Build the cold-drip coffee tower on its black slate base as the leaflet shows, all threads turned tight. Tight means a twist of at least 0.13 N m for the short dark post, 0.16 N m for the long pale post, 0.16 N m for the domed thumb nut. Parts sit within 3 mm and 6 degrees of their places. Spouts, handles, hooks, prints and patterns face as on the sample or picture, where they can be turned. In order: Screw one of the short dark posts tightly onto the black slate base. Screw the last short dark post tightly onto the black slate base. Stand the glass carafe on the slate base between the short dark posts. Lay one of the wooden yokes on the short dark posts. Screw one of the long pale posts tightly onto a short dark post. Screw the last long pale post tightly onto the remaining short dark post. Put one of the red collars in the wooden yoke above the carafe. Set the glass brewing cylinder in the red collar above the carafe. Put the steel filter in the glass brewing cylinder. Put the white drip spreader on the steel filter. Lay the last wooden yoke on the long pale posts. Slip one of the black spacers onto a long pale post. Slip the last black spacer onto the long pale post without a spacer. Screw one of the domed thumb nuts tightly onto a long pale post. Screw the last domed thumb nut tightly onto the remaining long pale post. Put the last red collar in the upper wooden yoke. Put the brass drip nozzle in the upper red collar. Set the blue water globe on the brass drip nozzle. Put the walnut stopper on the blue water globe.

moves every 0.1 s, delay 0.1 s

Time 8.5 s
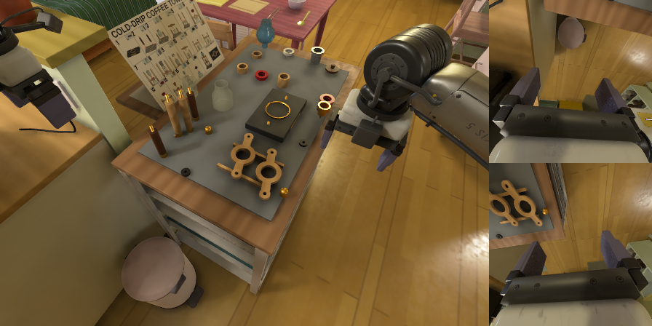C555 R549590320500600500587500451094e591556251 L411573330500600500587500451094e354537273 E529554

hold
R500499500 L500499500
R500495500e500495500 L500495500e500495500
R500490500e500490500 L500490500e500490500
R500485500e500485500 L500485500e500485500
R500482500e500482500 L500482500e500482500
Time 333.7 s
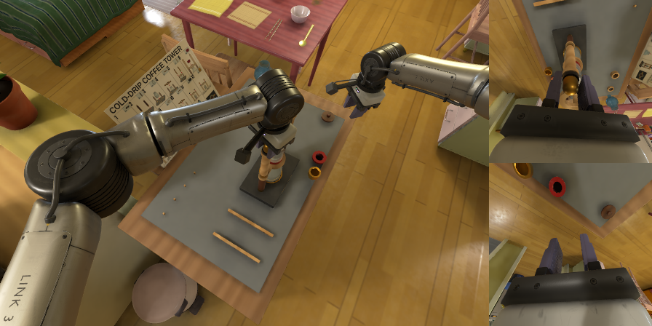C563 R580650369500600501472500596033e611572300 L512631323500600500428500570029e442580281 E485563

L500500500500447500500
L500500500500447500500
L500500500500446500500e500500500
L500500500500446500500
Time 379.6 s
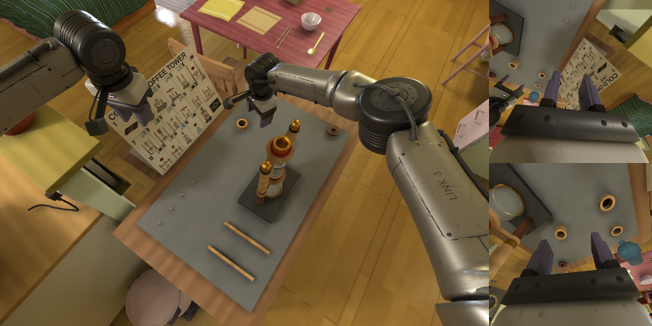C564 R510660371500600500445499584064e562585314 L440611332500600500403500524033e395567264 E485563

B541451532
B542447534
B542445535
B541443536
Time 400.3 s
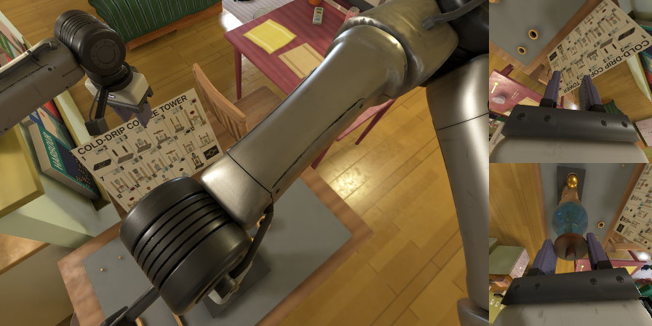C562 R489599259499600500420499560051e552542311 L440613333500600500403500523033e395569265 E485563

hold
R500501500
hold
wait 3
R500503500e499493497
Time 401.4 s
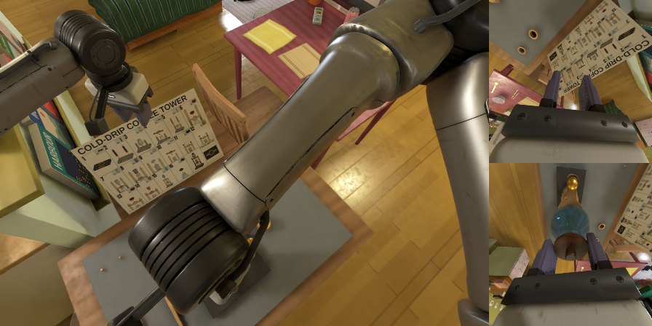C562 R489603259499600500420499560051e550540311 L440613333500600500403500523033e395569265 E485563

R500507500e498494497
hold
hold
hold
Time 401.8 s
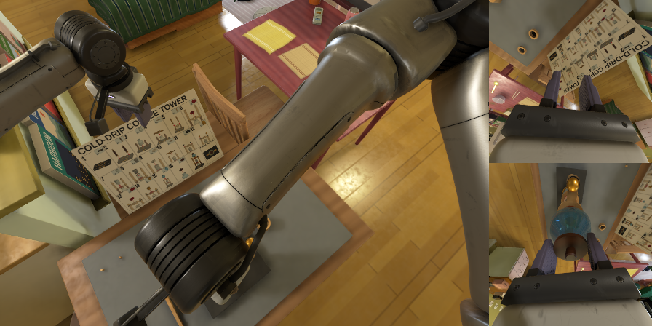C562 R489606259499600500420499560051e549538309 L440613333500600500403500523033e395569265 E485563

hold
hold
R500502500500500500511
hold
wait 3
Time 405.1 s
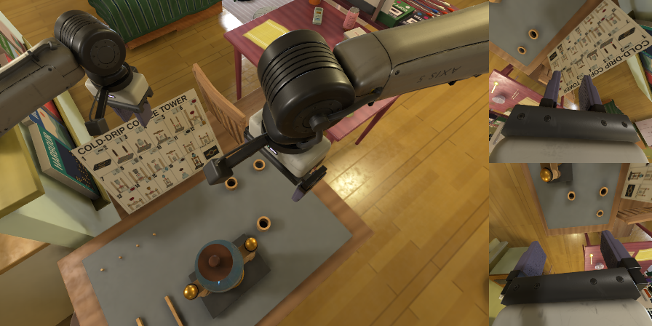C562 R513593294500600500432500573093e594541308 L440613333500600500403500523033e395569265 E485563

hold
hold
hold
hold
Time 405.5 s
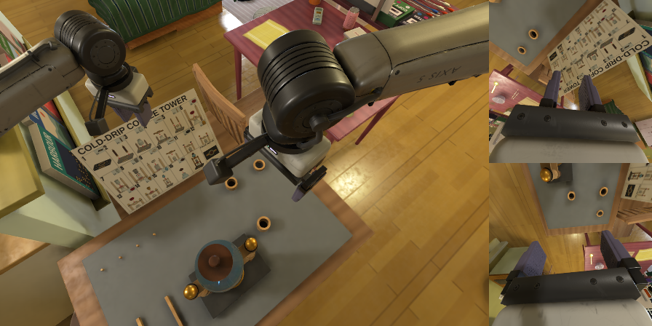C562 R513593294500600500432500573093e594541308 L440613333500600500403500523033e395569265 E485563

done
